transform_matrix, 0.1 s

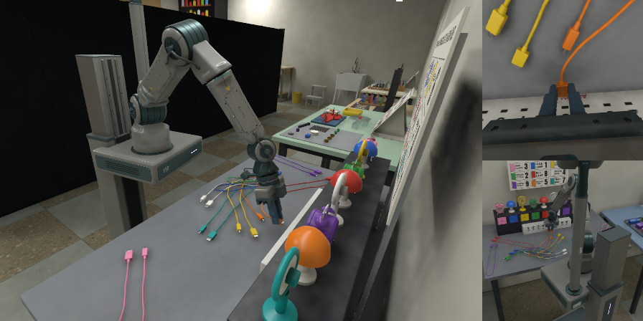R 623 -120 44, 33 -8 -94, 21 98 -1, 17. Camera 729 -752 526, -32 85 -42, 93 37 4
matrix: -0.920 0.205 0.334 0.623 0.191 0.979 -0.076 -0.120 -0.342 -0.006 -0.940 0.044; gripper: 0.017

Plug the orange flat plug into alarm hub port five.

matrix: -0.920 0.206 0.333 0.629 0.191 0.978 -0.077 -0.121 -0.342 -0.007 -0.940 0.044; gripper: 0.000
